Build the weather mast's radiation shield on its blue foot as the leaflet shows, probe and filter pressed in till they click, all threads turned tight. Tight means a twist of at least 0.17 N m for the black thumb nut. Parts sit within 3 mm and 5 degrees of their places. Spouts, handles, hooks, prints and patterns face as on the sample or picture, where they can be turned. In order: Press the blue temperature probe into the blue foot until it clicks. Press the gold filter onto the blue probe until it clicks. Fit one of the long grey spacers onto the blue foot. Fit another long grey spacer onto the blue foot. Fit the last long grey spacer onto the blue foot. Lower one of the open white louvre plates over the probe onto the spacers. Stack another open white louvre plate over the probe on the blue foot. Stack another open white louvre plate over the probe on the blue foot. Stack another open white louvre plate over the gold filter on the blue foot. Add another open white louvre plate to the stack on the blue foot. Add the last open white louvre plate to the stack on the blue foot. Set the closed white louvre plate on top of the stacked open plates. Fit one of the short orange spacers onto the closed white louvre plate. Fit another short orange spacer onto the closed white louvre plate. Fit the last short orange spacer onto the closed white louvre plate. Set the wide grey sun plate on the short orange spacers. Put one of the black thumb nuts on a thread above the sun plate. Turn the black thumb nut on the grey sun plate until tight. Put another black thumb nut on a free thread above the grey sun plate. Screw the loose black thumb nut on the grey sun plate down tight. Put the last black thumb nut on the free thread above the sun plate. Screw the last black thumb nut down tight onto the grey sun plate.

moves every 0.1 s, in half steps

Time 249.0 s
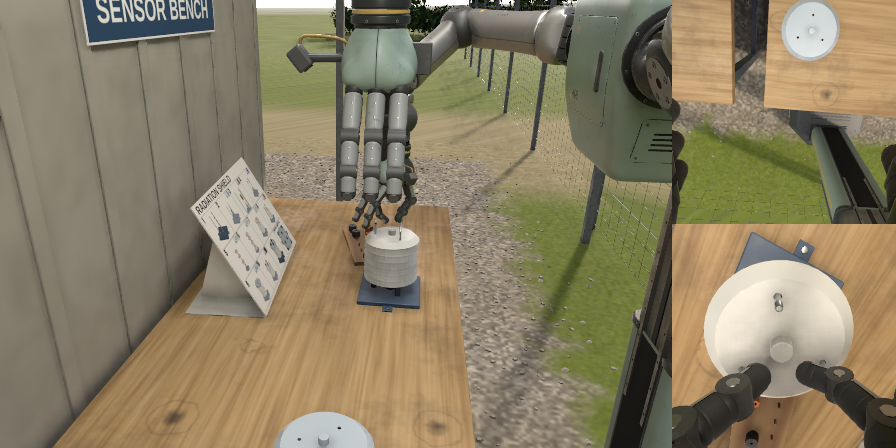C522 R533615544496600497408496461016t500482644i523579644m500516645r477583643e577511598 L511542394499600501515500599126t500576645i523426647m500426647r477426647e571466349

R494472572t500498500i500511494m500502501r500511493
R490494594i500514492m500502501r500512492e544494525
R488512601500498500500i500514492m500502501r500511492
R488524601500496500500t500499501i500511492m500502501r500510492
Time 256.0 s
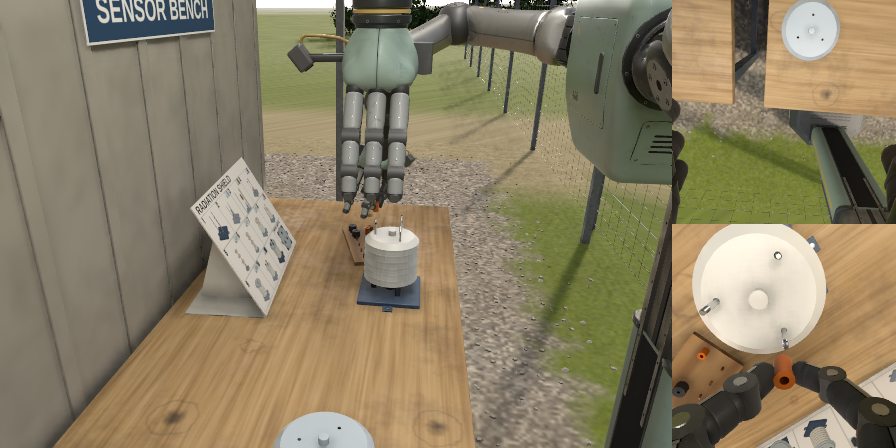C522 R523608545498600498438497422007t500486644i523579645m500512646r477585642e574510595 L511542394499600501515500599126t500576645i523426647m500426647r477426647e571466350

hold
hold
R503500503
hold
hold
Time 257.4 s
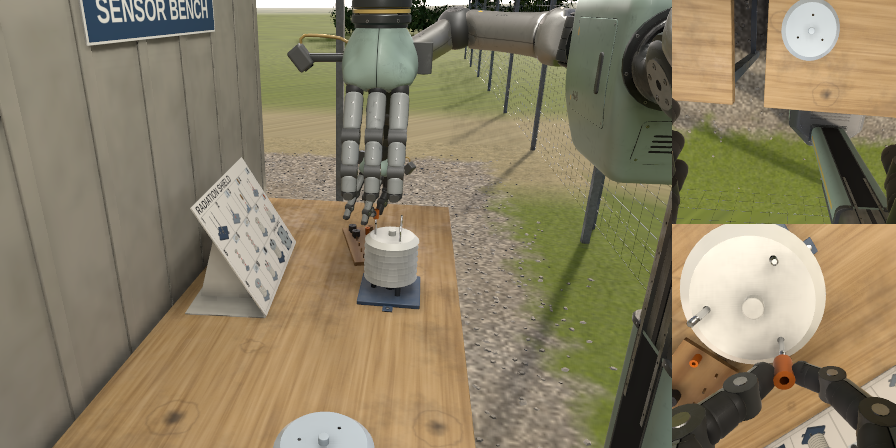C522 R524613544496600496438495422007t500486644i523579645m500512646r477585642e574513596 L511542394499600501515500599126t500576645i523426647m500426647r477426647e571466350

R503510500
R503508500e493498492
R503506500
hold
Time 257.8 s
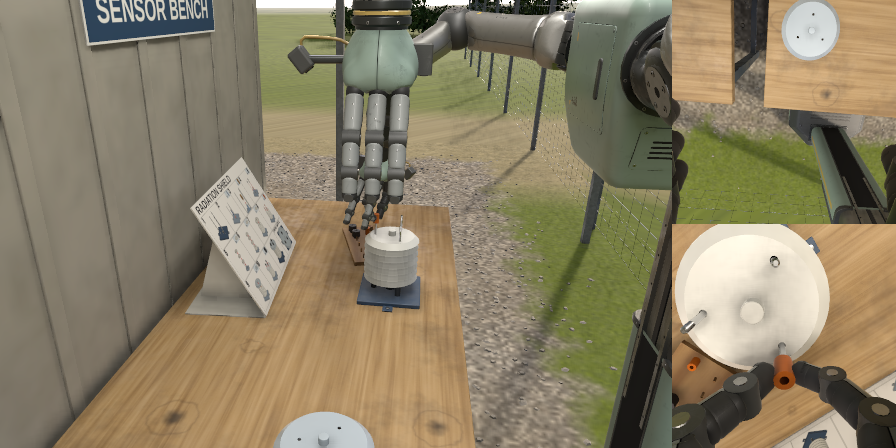C522 R524615544496600496438495422007t500487644i523579645m500512646r477585642e574513595 L511542394499600501514499599126t500576645i523426647m500426647r477426647e572468350

hold
hold
R501508502
R500518500
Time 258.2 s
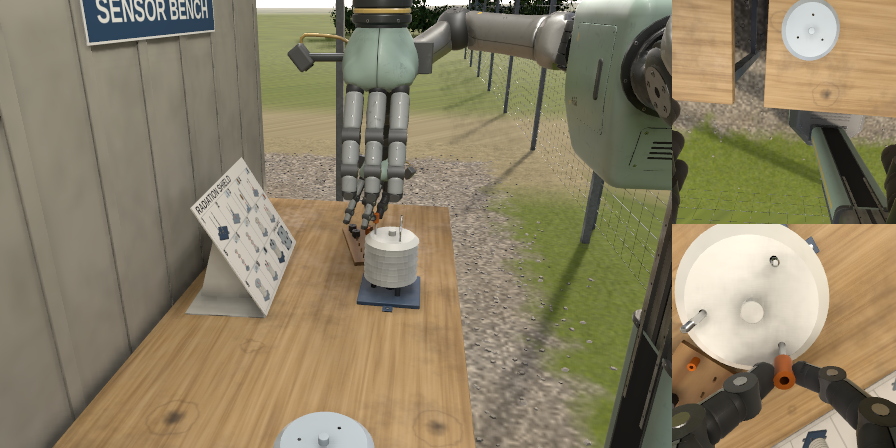C522 R524616544496600496438495422007t500487644i523579645m500512646r477585642e574513595 L511542394499600501515500599126t500576645i523426647m500426647r477426647e572467350

R502526499
R503530500
R504524502
R503514500
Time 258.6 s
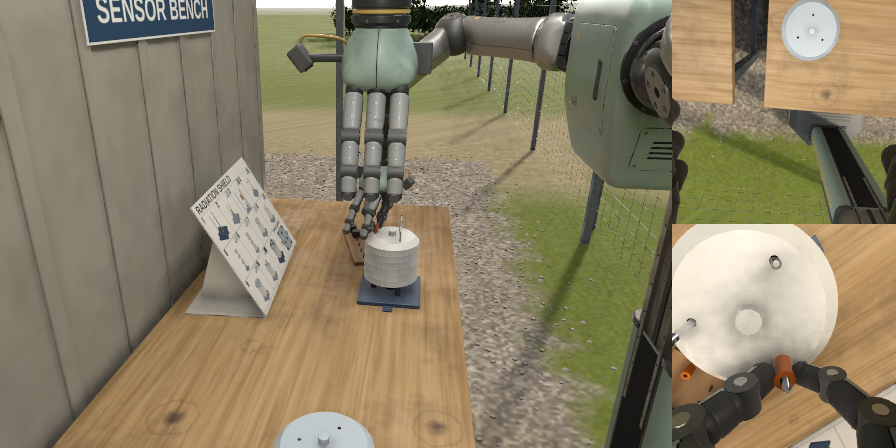C522 R524621544497600496438495422007t500487644i523579645m500512646r477585642e572516595 L511542394499600501515500599126t500576645i523426647m500426647r477426647e572467350

R503506500
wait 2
R503500500t500509496m500487494
R503502500t500503499m500495499
Rt500499500m500501500
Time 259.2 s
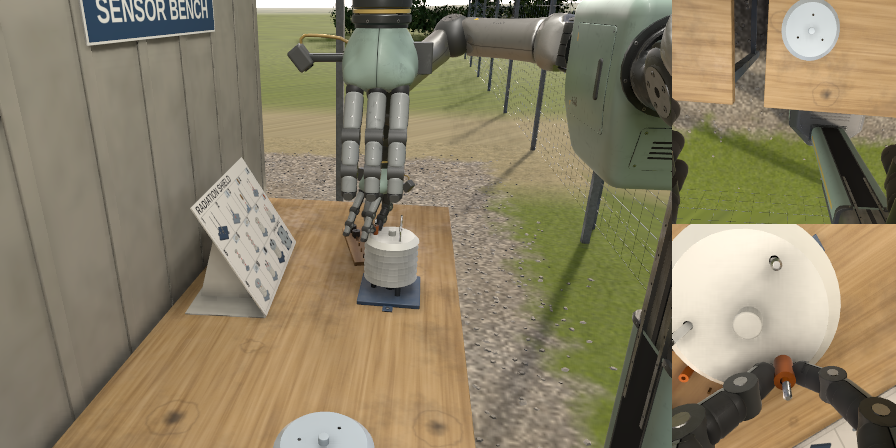C522 R524623544496600496438495422009t500486644i523579645m500513646r477585643e572517595 L511542394499600501515500599126t500576645i523426647m500426647r477426647e572467350

hold
R503488500t500499500
R500472503t500499500m500500499
R491468508t500497500m500502500
R482478521t500494500i500508496m500505500r500506496
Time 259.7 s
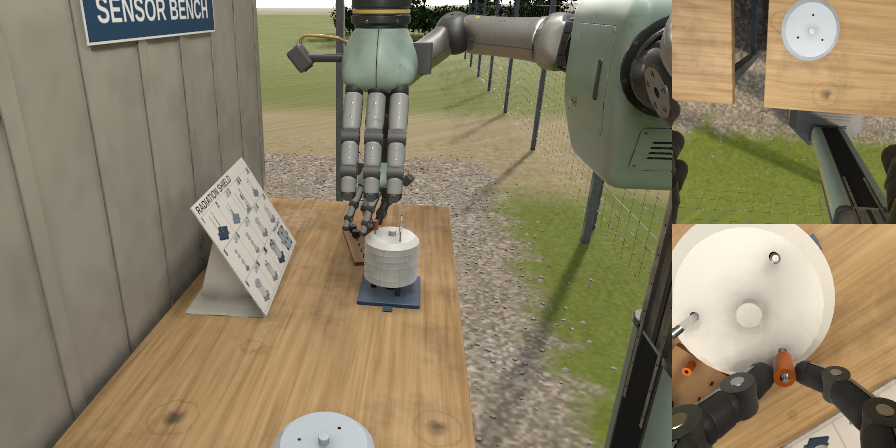C522 R523619545496600496438495422012t500484645i523579645m500514646r477585643e573515595 L511542394499600501515500599126t500576645i523426647m500426647r477426647e572467350

R465504544500498500500i500514492r500510494
R456534565i500514492r500513491e492510494
R464556580502498499500i500512492r500512491
R478564584501496502500i500509493
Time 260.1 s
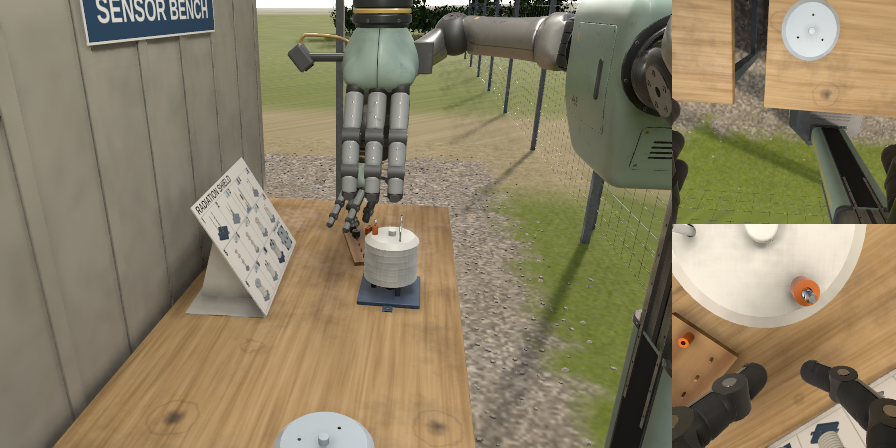C522 R514624557497600496439495421021t500479645i523594637m500519646r477597634e572517595 L511542394499600501515500599126t500576645i523426647m500426647r477426647e572467350

R503570588501496502500
R526566587501496502500i500504497r500503497
R549558577501496502500i500504496
R564552566r500503498e539518527
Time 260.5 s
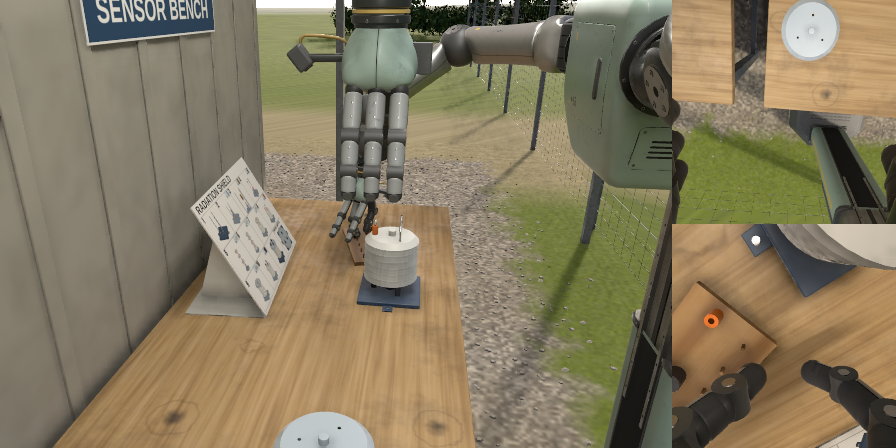C522 R518639575497600496442496419022t500479645i523598633m500519646r477600632e579524599 L511542394499600501515500599126t500576645i523426647m500426647r477426647e572467350

R566550551502498499500i500505496r500504496e541518522
R553540533r500503497e537528518
R534532518
R517524507501500502500
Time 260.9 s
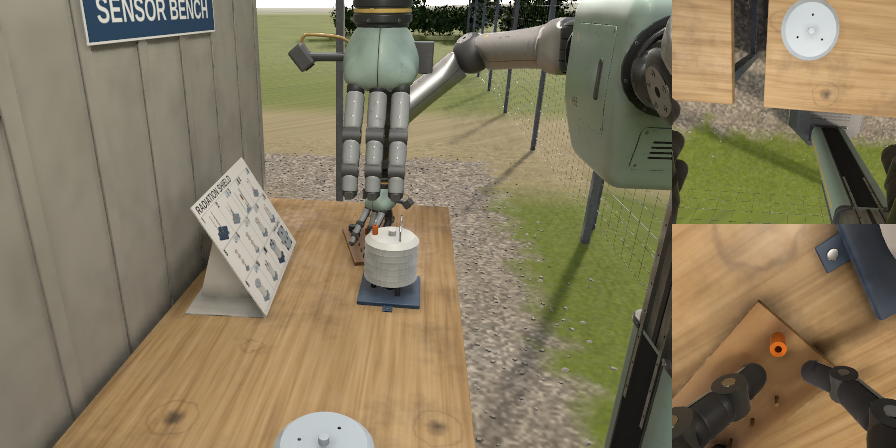C522 R530648584498600497442496418022t500479645i523603629m500519646r477602629e587528603 L511542394499600501515500599126t500576645i523426647m500426647r477426647e572467350

R506512500
R504502499
hold
hold
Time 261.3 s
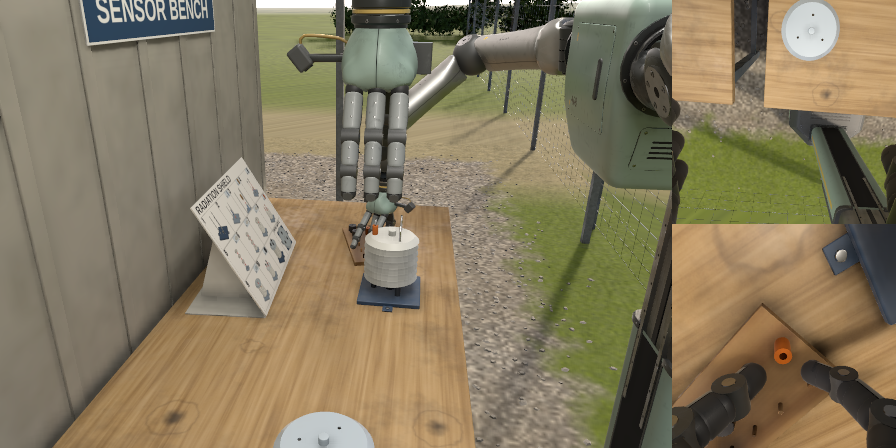C522 R530650584498600497443496418022t500479645i523603629m500519646r477602629e587529603 L511542394499600501515500599126t500576645i523426647m500426647r477426647e572467350

hold
hold
hold
R500498497
hold
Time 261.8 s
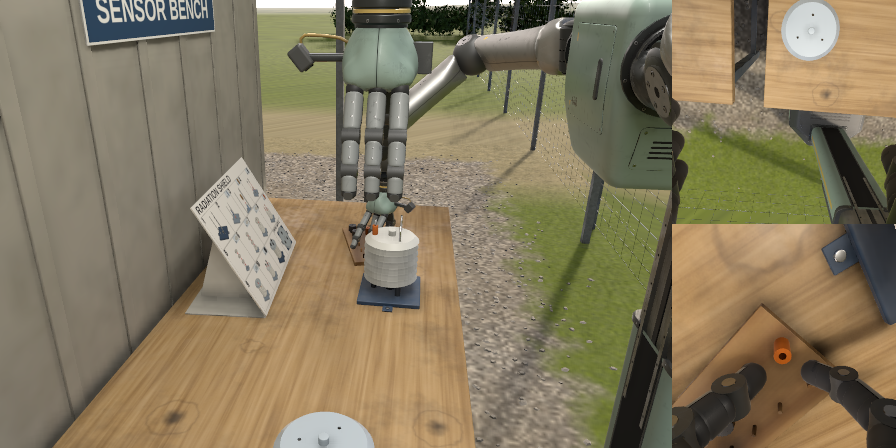C522 R530650584497600497443496418022t500479645i523603629m500519646r477602629e587529603 L511542394499600501515500599126t500576645i523426647m500426647r477426647e572467350

hold
hold
R503508500
R503518500
R502524499
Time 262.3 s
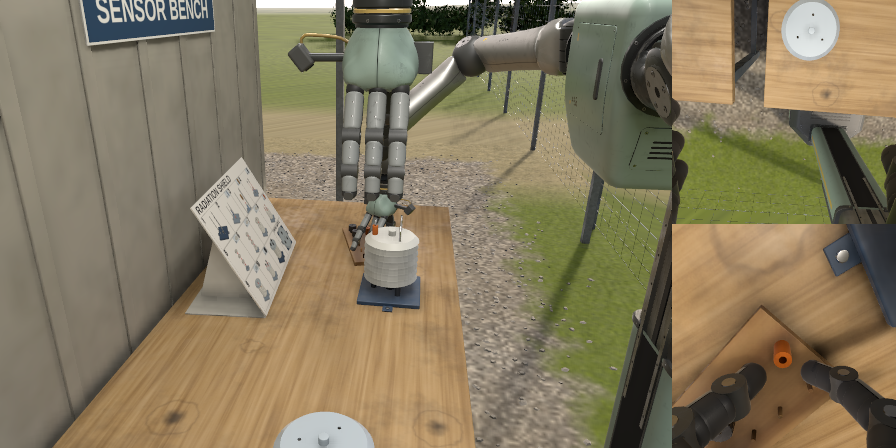C522 R530652584498600497443496418022t500479645i523603629m500519646r477602629e586530603 L511542394499600500515500599126t500576645i523426647m500426647r477426647e572467350

R502526499
R503522500
R502514499
hold
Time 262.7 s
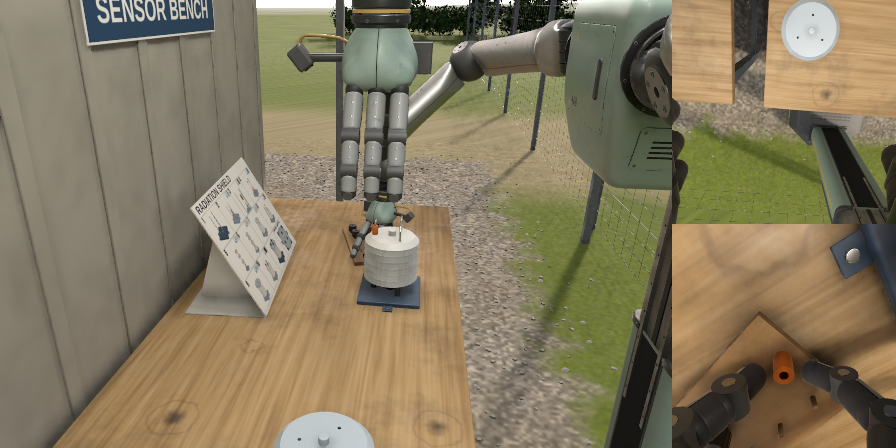C522 R530657584498600497443496418022t500479645i523603629m500519646r477602629e585533601 L511542394499600500515500599126t500576645i523426647m500426647r477426647e572467350

R503500500
hold
hold
R503500500t500501500m500499500
R503504500499498498500t500504500m500496500
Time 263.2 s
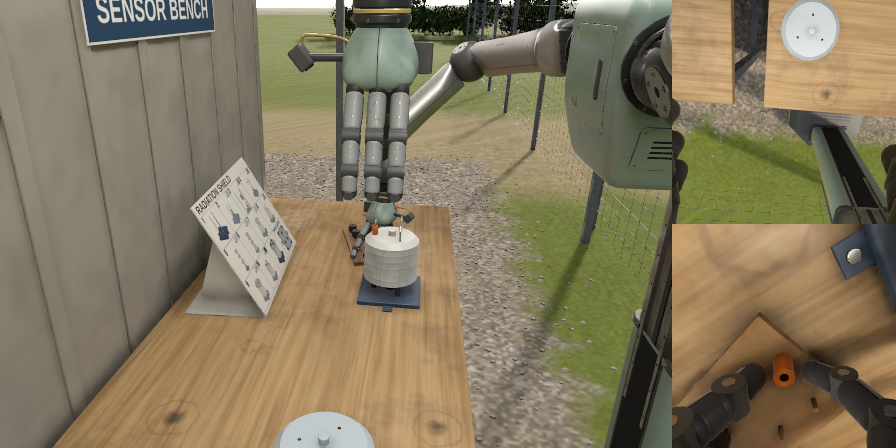C522 R530657584498600497443496418022t500479645i523603629m500519646r477602629e585533601 L511542394499600501515500599126t500576645i523426647m500426647r477426647e572467350

hold
R502500499500500500500t500504500m500496500
Rt500504500m500496500
Rt500504500m500496500
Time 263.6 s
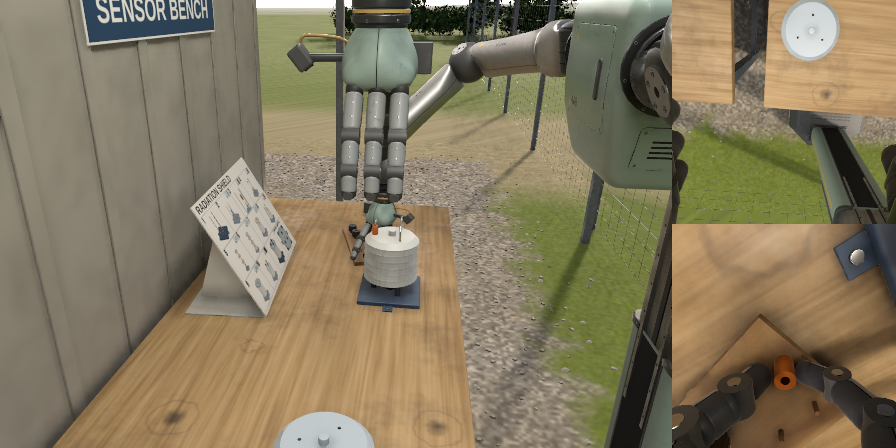C522 R530658584498600497443496418013t500483645i523603629m500515646r477602629e584534601 L511542394499600501515500599126t500576645i523426647m500426647r477426647e572467350

R503494500t500500501m500499500
R502490499t500504499i500498501m500494498r500499501
R502482499t500508496i500495504m500487494r500495505
R500470497t500513494i500494505m500481491r500494505
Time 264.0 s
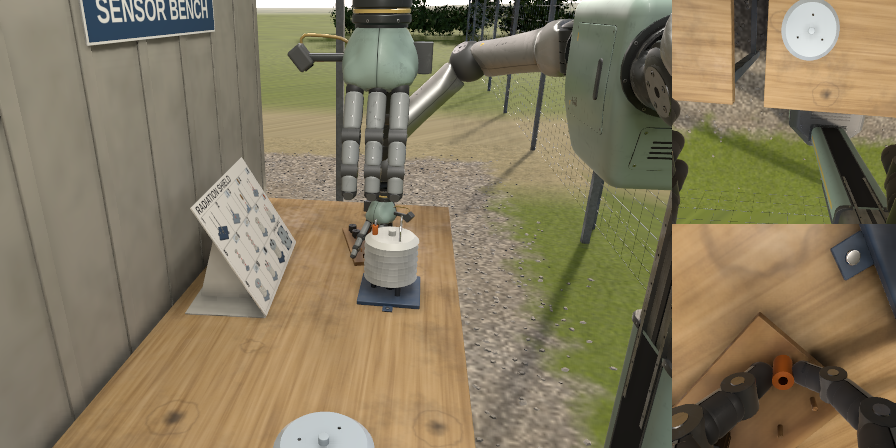C522 R530656584498600497443496418009t500485645i523600631m500512646r477602630e585533602 L511542394499600500515500599126t500576645i523426647m500426647r477426647e572467350

R489442488i500494505m500483492r500494505
R476416476i500494505r500494505e497460503
R470402465t500511496i500494505r500494505e487456498
R470402457502496499500i500493504r500493505e483460493
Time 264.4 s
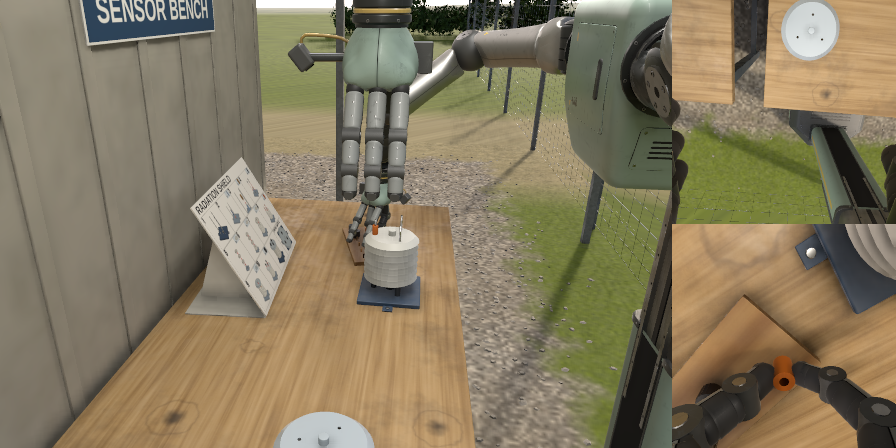C522 R526641580498600497443496418007t500486644i523594636m500511646r477595636e585525603 L511542394499600500515500599126t500576645i523426647m500426647r477426647e572467350

R474402449500488500500i500493504e478460493
R478402442500480500500e478458487
R492408433499474498500i500493504r500496502e477458486
R510416427500468497500i500493504r500495503
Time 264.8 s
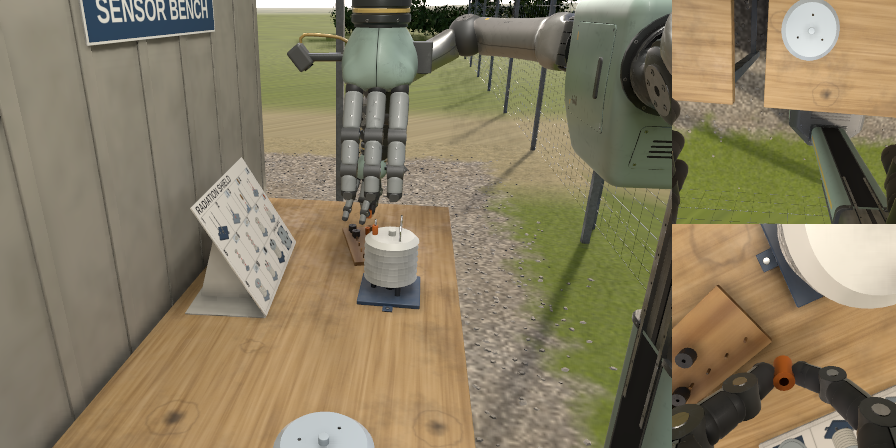C522 R521620567498600496455496411007t500486644i523587641m500511646r477588640e582516601 L511542394499600500515500599126t500576645i523426647m500426647r477426647e572467350

R536430429502464499500
R557446431500464500500i500495503r500495503
R571468448500470500500
R569486469500478500500
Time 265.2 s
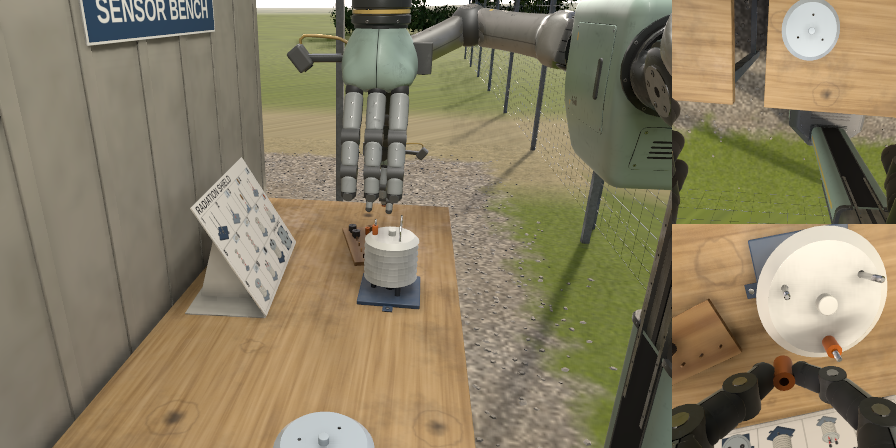C522 R531608554499600497478497402007t500486644i523580645m500511646r477583643e584511602 L511542394499600501515500599126t500576645i523426647m500426647r477426647e572467350

R552500484499486498500
R530506492499492498500
R513504497
hold
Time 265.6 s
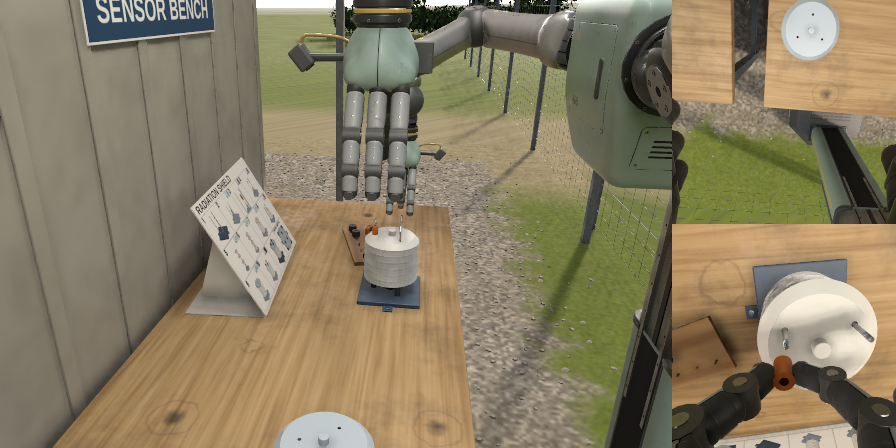C522 R539609551500600497486497401007t500486644i523579645m500511646r477582644e587512604 L511542394499600501515500599126t500576645i523426647m500426647r477426647e572467350

hold
hold
hold
hold
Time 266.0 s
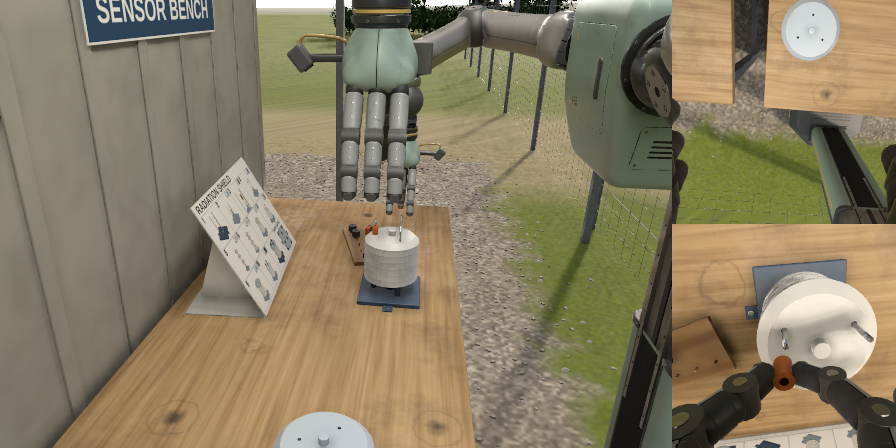C522 R539609551500600497485497401007t500486644i523579645m500511646r477582644e587512604 L511542394499600501515500599126t500576645i523426647m500426647r477426647e572467350

R504500502
hold
hold
hold
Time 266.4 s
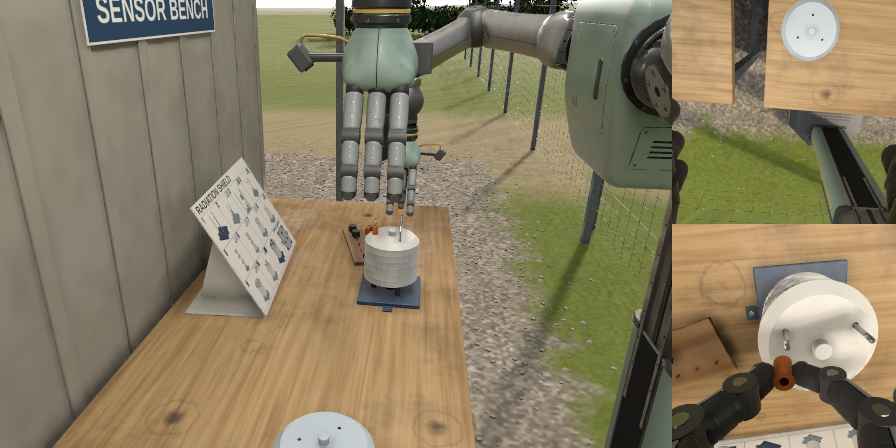C522 R539609551500600496485496401007t500486644i523579645m500511646r477582644e587512604 L511542394499600501515500599126t500576645i523426647m500426647r477426647e572467350

R505504496
R508510493
R508512493
R505512496e494498500
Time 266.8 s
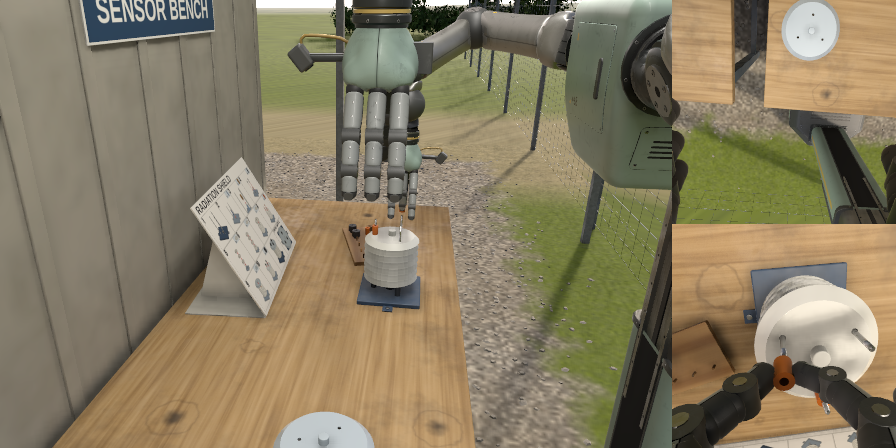C522 R540611550500600497485497401007t500486644i523579645m500511646r477582644e587513603 L511542394499600501515500599126t500576645i523426647m500426647r477426647e572467350

R503510500
R500506500498500501500
R503508500
R503508500
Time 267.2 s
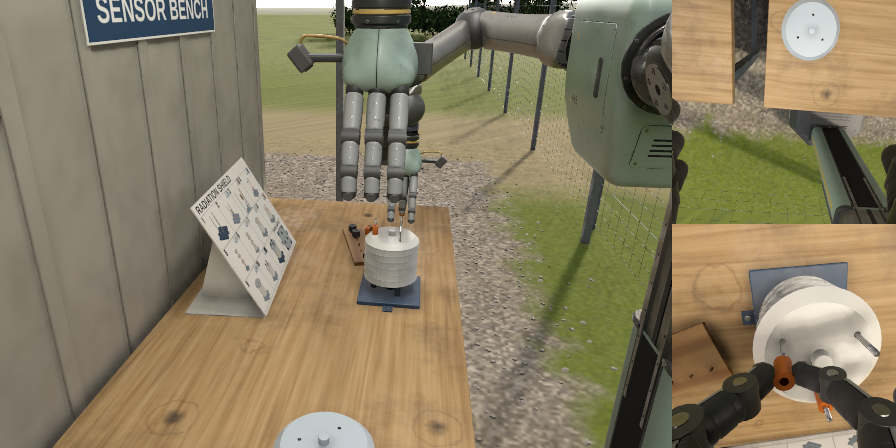C522 R540613550499600496485496401007t500486644i523579645m500511646r477582644e586513603 L511542394499600501515500599126t500576645i523426647m500426647r477426647e572467350

R503510500
R502510499
R503506500
R503502500
